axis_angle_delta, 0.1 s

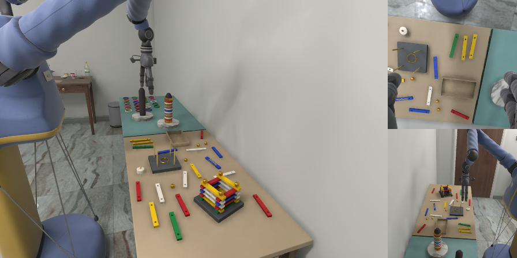R 598 0 375, 0 0 -100, 2 100 0, 152, tips 0 -92 177, 15 90 178, -15 90 178. Base. Camera 355 -1170 644, 38 84 -40, 92 -39 5

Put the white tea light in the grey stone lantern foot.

position: -0.4 -1.0 -0.5; gripper: 14.2; thumb: 0.0 1.1 0.0; index: 0.0 -1.1 0.0; middle: 0.0 -1.1 0.0
base: 0.0 0.0 0.0
